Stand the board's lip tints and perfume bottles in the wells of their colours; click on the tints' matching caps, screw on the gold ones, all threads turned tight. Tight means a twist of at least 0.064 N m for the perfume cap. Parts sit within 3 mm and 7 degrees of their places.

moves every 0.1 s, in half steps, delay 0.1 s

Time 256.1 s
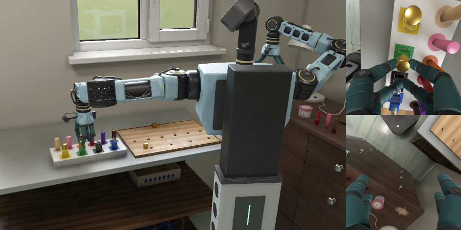C521 R614606672500600500412500548112t519434631i519566631m481566631r481434631e672574627 L412669607500600499447500585016t519515630i519483631m481495627r481505627e444595541

hold
hold
hold
L502502499t500487495i500521490m500513493r500487493
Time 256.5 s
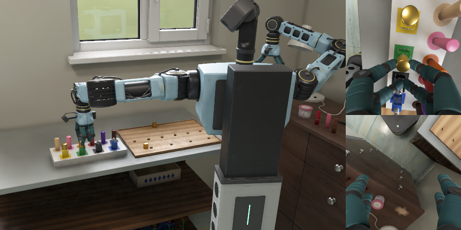C521 R614606672500600500412500548112t519434631i519566631m481566631r481434631e672574627 L412669607500600499448501585016t518515630i519483631m481495627r481505627e444595541

Lt501500500i500499500m500499500r500499500
Lt500502500i500498500m500498500r500502500
L502500499502492499500t500504500i500496500m500496500r500504500
L497498504502454499500t500507500i500494500m500490501r500511501
L493494508500412500500t500508501i500493500m500487503r500513503
L487492510501378502500t500504501i500497500m500488503r500512503e493504512
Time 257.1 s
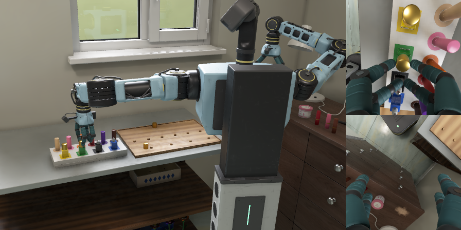C521 R614606672500600500412500548112t519434631i519566631m481566631r481434631e672574627 L412670608500600500437500578028t519521630i519477631m481488628r481512628e444594541

L483494510501362502500m500492502r500508502e493506514
L479496508501356502500i500501500m500495501r500505501e493506514
L477498502500354500500m500497501r500503501e493504514
L479498499500354500500r500502501e494502511
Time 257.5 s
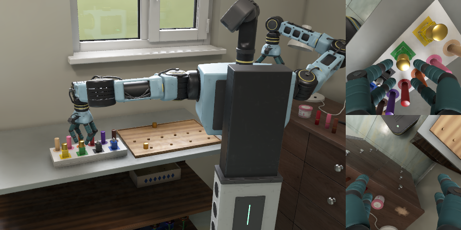C521 R614606672500600500412500548112t519434631i519566631m481566631r481434631e672574627 L409669609500600500403500525033t519524631i519475631m481478630r481522630e443595543

L481498493500362500500t500493500i500506500m500505501r500495501e496502506
L488500493501398502500t500488500i500512500m500511500r500489500
Li500512500m500511500r500489500
L498500496t500493497i500510496m500511496r500489496
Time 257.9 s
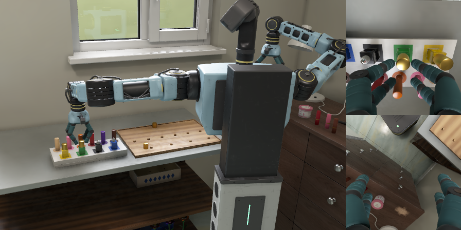C521 R614606672500600500412500548112t519434631i519566631m481566631r481434631e672574627 L406669609500600500414500448019t519517632i519481632m481483631r481517631e443595544

L499500498500492500500t500485492i500523488m500521489r500479489
Lt500477486i500535478m500530480r500470480
Lt500476487i500536478
Lt500476487i500537477m500525483r500475483
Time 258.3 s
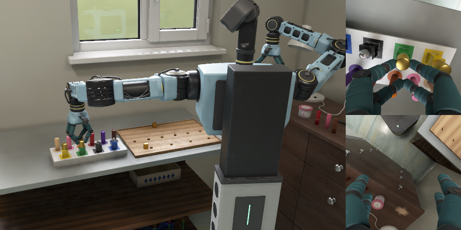C521 R614606672500600500412500548112t519434631i519566631m481566631r481434631e672574627 L405669609500600500418500443016t518515630i519483631m481495627r481505627e443595544

hold
L504498498500506500500t500476488
L507500501500530500500
L512500501500558500500
L512500503500568500500
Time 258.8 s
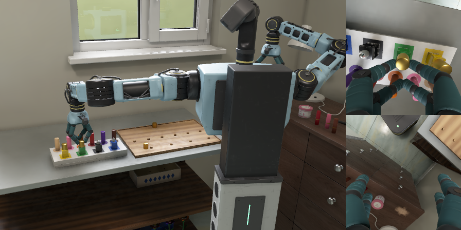C521 R614606672500600500412500548112t519434631i519566631m481566631r481434631e672574627 L406669609500600500415500447016t518515630i519483630m481495627r481505627e443595544

L512500501500566500500
L512500501500556500500
L509500500500548500500
L508500498500544500500
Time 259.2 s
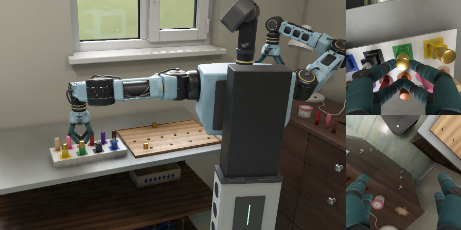C521 R614606672500600500412500548112t519434631i519566631m481566631r481434631e672574627 L407669609500600500402500480016t518515630i519483630m481495627r481505627e443595544

L508500498500540500500e500504496
L508500498500540500500e502504495
L508500498500540500500e500504496
L507500497500540500500e503502496
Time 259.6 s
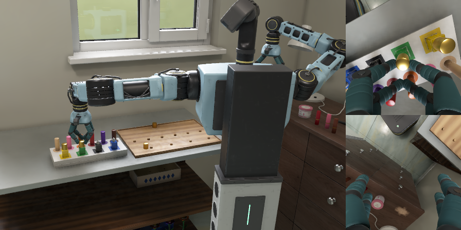C521 R614606672500600500412500548112t519434631i519566631m481566631r481434631e672574627 L408670610500600499400500506016t518515630i519483630m481495627r481505627e443595544

L507500497500540500500
L507500497500540500500
L507500497501538502500
L507500497501530502500
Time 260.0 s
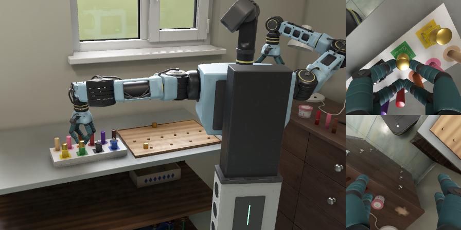C521 R614606672500600500412500548112t519434631i519566631m481566631r481434631e672574627 L409670609500600499403500525016t518515630i519483630m481495627r481505627e443595544

L505500496500524500500
L503500496500518500500
L503500496500516500500
L503500496502514499500
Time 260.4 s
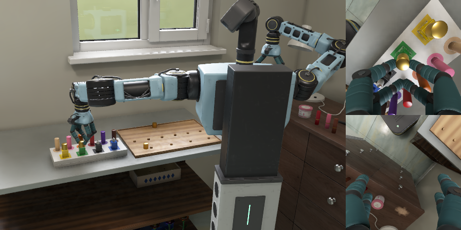C521 R614606672500600500412500548112t519434631i519566631m481566631r481434631e672574627 L410670609500600499409500540016t519515630i519483631m481495627r481505627e443595543

L503500496502514499500
L503500496500514500500
L503500496500514500500
L504500498500514500500
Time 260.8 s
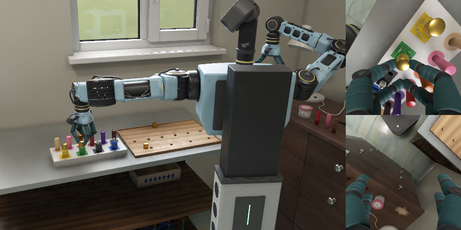C521 R614606672500600500412500548112t519434631i519566631m481566631r481434631e672574627 L410670609500600500411500546016t519515630i519483631m481495627r481505627e443595543

L503500496500514500500t500477489r500476484
L503500496500514500500
L501498497500500500500
hold
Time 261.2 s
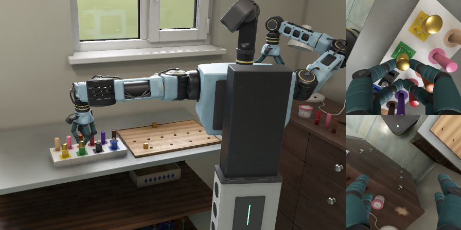C521 R614606672500600500412500548112t519434631i519566631m481566631r481434631e672574627 L411670609500600499415500553016t519515630i519483630m481495627r481505627e443595543

hold
hold
hold
L501500497t499480491i500533481m500521487r500479487
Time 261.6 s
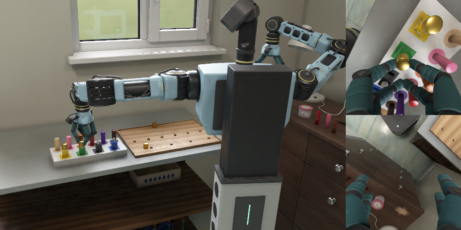C521 R614606672500600500412500548112t519434631i519566631m481566631r481434631e672574627 L411670609500600499414500551017t520516630i519482631m481494627r481506627e443595543

L502502499t500491497i500515494m500509495r500491495
L502500499t500501500i500499500m500499500r500501500
Lt500503500i500497500m500497500r500503500
L501496497t500504500i500496500m500496500r500504500
L503488501500498500500t499507500i500493500m500489502r500511502
L515464517500484500500t499507501m500487503r500513503
L528440540500466500500m500486503r500514503
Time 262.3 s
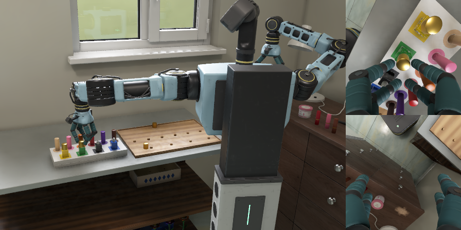C521 R614606672500600500412500548112t519434631i519566631m481566631r481434631e672574627 L411668609500600499413501549031t519523630i519476631m481485629r481515629e443594543

L548440570501438502500m500490502r500510502
L562452595501412502500t500501500
L569472605500388500500t500501500m500496501r500504501
L572486607500372500500
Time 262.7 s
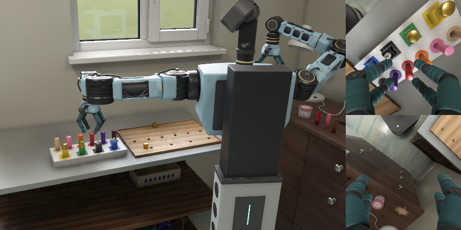C521 R614606672500600500412500548112t519434631i519566631m481566631r481434631e672574627 L418660620499600499401500517035t519525631i519474631m481476630r481524630e441594547

L570494602500364500500
L568498594501360502500
L567498586501358502500
L567498581503358501500
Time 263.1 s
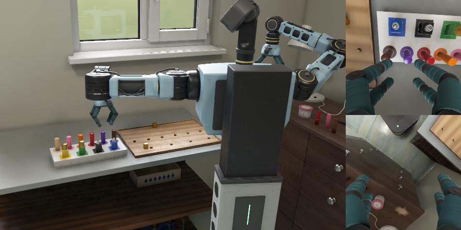C521 R614606672500600500412500548112t519434631i519566631m481566631r481434631e672574627 L429659637500600499416499446036t519526631i519474631m481474631r481526631e438595560

L569498576503358501500
L571500573503358501500
L575500571502358499500
L579500569502358499500e505504577
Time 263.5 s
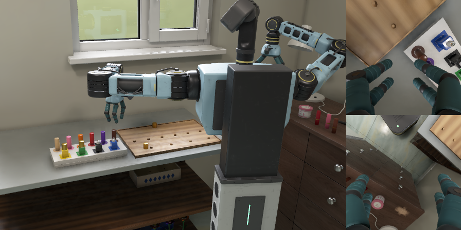C521 R614606672500600500412500548112t519434631i519566631m481566631r481434631e672574627 L441659651500600499489499401036t519526631i519474631m481474631r481526631e437597575

L584498571500358500500e510502583
L589498573501356502500e515496588
L596498579501356502500e524502595
L602498585501358502500e532504602
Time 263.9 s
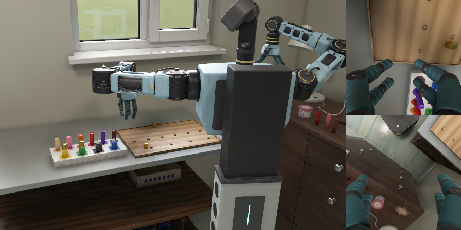C521 R614606672500600500412500548112t519434631i519566631m481566631r481434631e672574627 L453660662500600499555499416036t519526631i519474631m481474631r481526631e439597585

L607506591501362502500e544506612
L609518597501368502500
L605540597503382501500
L595562590503400501500
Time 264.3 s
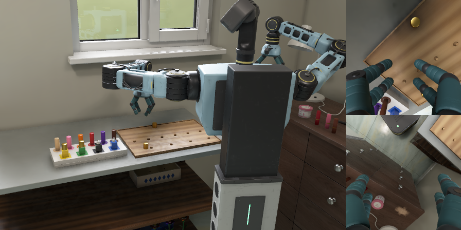C521 R614606672500600500412500548112t519434631i519566631m481566631r481434631e672574627 L472662679500600498599500484036t519526631i519474631m481474631r481526631e447599607

L574576569503426501500
L551580547503452501500
L529566524503474501500
L513550509
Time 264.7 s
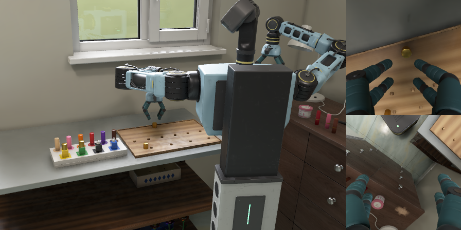C521 R614606672500600500412500548112t519434631i519566631m481566631r481434631e672574627 L481673688500600498599500516036t519526631i519474631m481474631r481526631e455603617

L504528503
L502514499502498499500
hold
hold
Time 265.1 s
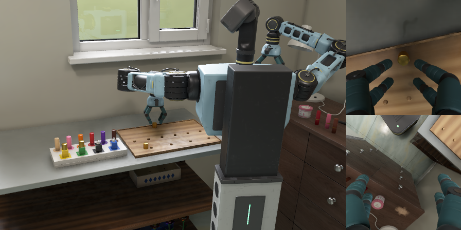C521 R614606672500600500412500548112t519434631i519566631m481566631r481434631e672574627 L482678689500600499598500520036t519526631i519474631m481474631r481526631e457606619

hold
hold
hold
L499500498
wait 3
L498514496t500498500i500503500m500503500r500497500
L498528496t500494499i500509498m500510498r500490498
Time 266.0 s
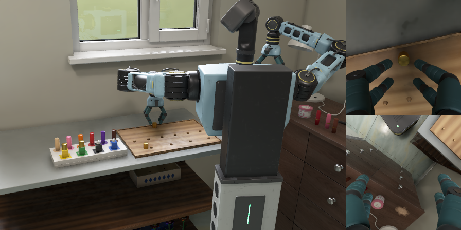C521 R614606672500600500412500548112t519434631i519566631m481566631r481434631e672574627 L482678689500600499598500520036t519526631i519474631m481474631r481526631e457606619

L500532496t500490500i500510500m500510500r500490500
L501528497t500488500i500511500m500511500r500489500
Lt500497500i500502500m500501500r500499500
Lt500496498i500508497m500507497r500493497
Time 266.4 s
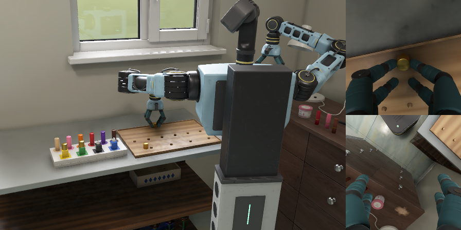C521 R614606672500600500412500548112t519434631i519566631m481566631r481434631e672574627 L482683689500600499598500520019t519517631i519482631m481485631r481515631e458608619

Lt500491495i500517492m500514493r500486493
Lt500488494i500521490m500518491r500482491
Li500520492m500514494r500487494
L499500498t500487496i500521492m500510496r500490496
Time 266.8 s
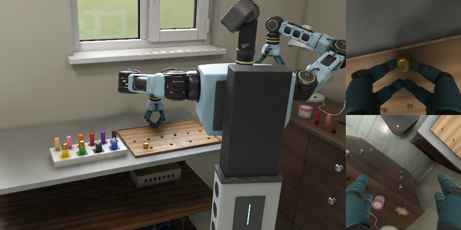C521 R614606672500600500412500548112t519434631i519566631m481566631r481434631e672574627 L482683689500600499598500520017t519516630i519483630m481495626r481506626e458608619

L499494498t500487496
L498464496
L497426495500498500500e488468493
L489396481500494500500e473452480
L479384465500490500500
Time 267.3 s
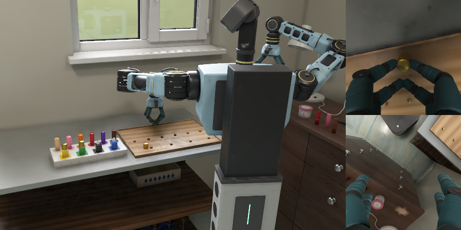C521 R614606672500600499412500548112t519434631i519566631m481566631r481434631e672574627 L482677689500600500598500520017t519516630i519483630m481494627r481506627e457606618

L464394442500482500500
L451410424498476501500
L442434408498468501500
L436456400498462501500
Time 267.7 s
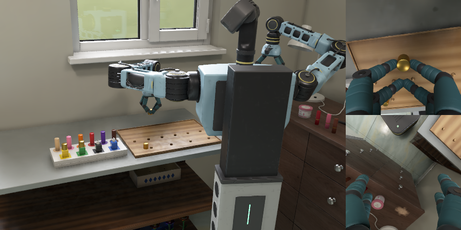C521 R614606672500600499412500548112t519434631i519566631m481566631r481434631e672574627 L476661680500600500595500530017t519516630i519483630m481494627r481506627e449599610

L434476396498456501500
L434490396497452499500
L435496398497452499500
L436498402497450499500
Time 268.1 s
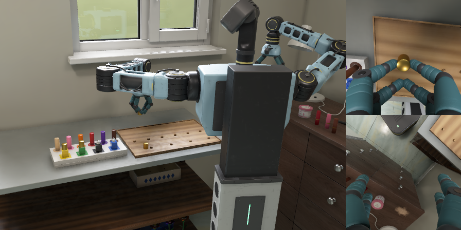C521 R614606672500600499412500548112t519434631i519566631m481566631r481434631e672574627 L465657664500600500586500551017t519516630i519483630m481494627r481506627e441597594

L437498404498450501500
L438498405498450501500
L438498405498450501500
L438500405498450501500
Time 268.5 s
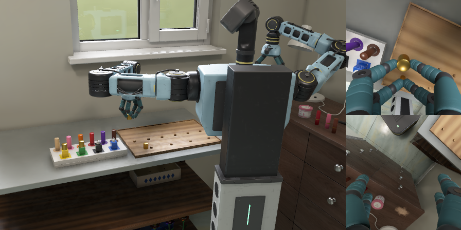C521 R614606672500600499412500548112t519434631i519566631m481566631r481434631e672574627 L454656647500600500566500575017t519516630i519483630m481494627r481506627e437597572

L438500405498452501500
L435498404500452500500
L432498402500452500500
L430500398498454501500i500522490m500510495r500490495
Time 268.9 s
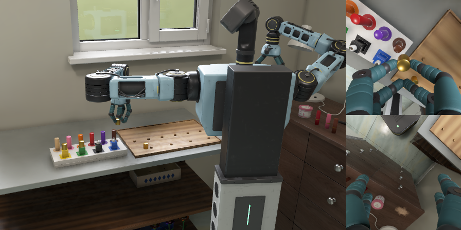C521 R614606672500600499412500548112t519434631i519566631m481566631r481434631e672574627 L445656634500600500546500589017t519516630i519483630m481494627r481506627e438596560

L430508398498458501500
L432514402498462501500
L443524416498470501500e527498434
L455530433498478501500
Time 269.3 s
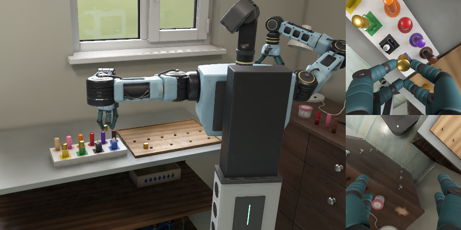C521 R614606672500600500412500548112t519434631i519566631m481566631r481434631e672574627 L433658618500600500525500597017t519517630i519484630m481494627r481506627e443594544

L472530458500486500500
L487526477
L496516491
L500508496
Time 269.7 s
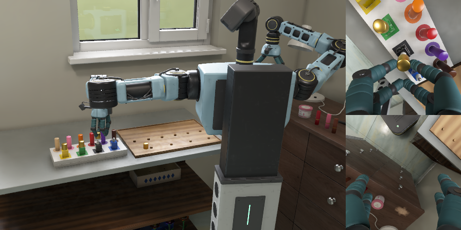C521 R614606672500600500412500548112t519434631i519566631m481566631r481434631e672574627 L428663611501600500517500599017t519517630i519484630m481494627r481506627e446594538

hold
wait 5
L502498499
hold
hold
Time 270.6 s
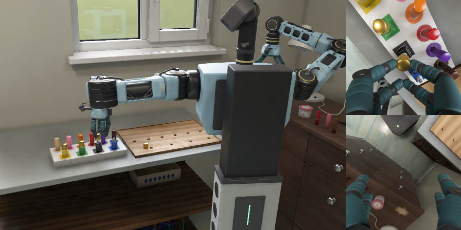C521 R614606672500600500412500548112t519434631i519566631m481566631r481434631e672574627 L428664611500600500517500599017t519517630i519484630m481494627r481506627e446594538

L502500499
L502504499
L502508499
L502510499
L502510499
L502510499
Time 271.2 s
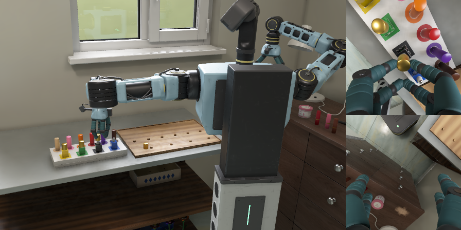C521 R614606672500600500412500548112t519434631i519566631m481566631r481434631e672574627 L429665611501600499517500599017t519517630i519484630m481494627r481506627e445594538

L502510499
L504510498
L503510496
L501512497
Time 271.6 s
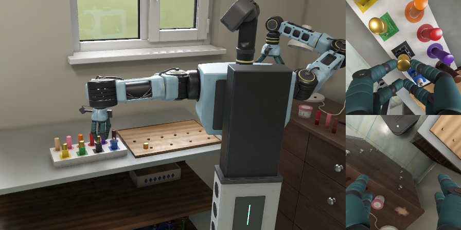C521 R614606672500600500412500548112t519434631i519566631m481566631r481434631e672574627 L429667611501600499517500599017t519517630i519484630m481494627r481506627e445594539

L501510497
hold
L502498499
hold
